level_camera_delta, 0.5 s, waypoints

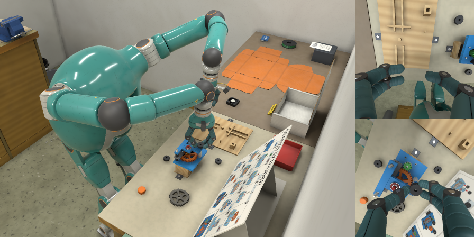R 86 810 836, 0 100 0, 100 0 8, 16, tips 0 -17 145, 12 15 146, -12 17 146. L 129 798 1033, 0 100 0, -51 0 -86, 36, tips 0 27 129, 12 -25 131, -12 -26 130. Base. Camera 1783, 0 64 77, 100 -1 0

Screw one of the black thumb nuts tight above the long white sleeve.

R499501501499618501485t500516493i500487495m500487495 L500499500500500500501t500500500i500501500m500500500 B500500500
